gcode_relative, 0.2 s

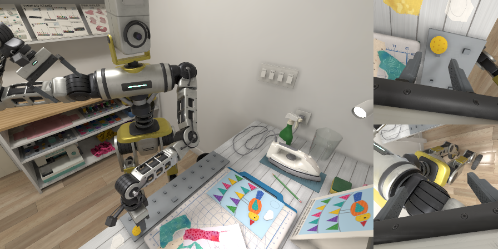R 127 -242 1264, -8 55 -83, 48 -71 -51, 110. L 427 -83 821, -1 0 -100, -91 -42 1, 50. Base. Camera 832 -7 1489, -81 24 -54, 29 96 -2

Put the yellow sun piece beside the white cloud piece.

T2 G91 G1 X1.7 Y-13.4 Z-9.2 A0.3 B-0.2 C-0.3 S50.1
